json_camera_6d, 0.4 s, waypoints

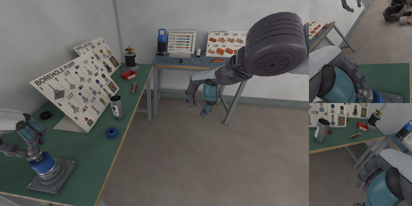R 153 14 450, -1 80 60, -35 -56 75, 34, tips 21 31 153, 34 85 155, 9 85 154. L -369 134 377, 7 79 60, -88 34 -35, 9, tips 22 -42 153, 34 -72 155, 9 -72 154. Base. Camera 493, 0 -80 -60
{"right": {"position": [0.153, 0.014, 0.450], "rotation": [-0.935, 0.207, -0.288, -0.355, -0.559, 0.749], "gripper": 0.034, "thumb": [0.021, 0.031, 0.153], "index": [0.034, 0.085, 0.155], "middle": [0.009, 0.085, 0.154]}, "left": {"position": [-0.369, 0.134, 0.377], "rotation": [0.477, 0.505, -0.719, -0.876, 0.336, -0.345], "gripper": 0.009, "thumb": [0.022, -0.042, 0.153], "index": [0.034, -0.072, 0.155], "middle": [0.009, -0.072, 0.154]}, "base": [0.000, 0.000, 0.000]}

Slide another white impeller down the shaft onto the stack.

{"right": {"position": [0.153, 0.014, 0.450], "rotation": [-0.935, 0.207, -0.288, -0.355, -0.559, 0.749], "gripper": 0.034, "thumb": [0.021, 0.031, 0.153], "index": [0.033, 0.086, 0.155], "middle": [0.009, 0.085, 0.154]}, "left": {"position": [-0.369, 0.154, 0.391], "rotation": [0.477, 0.505, -0.719, -0.876, 0.337, -0.345], "gripper": 0.007, "thumb": [0.023, -0.042, 0.153], "index": [0.034, -0.071, 0.155], "middle": [0.009, -0.071, 0.154]}, "base": [0.000, 0.000, 0.000]}
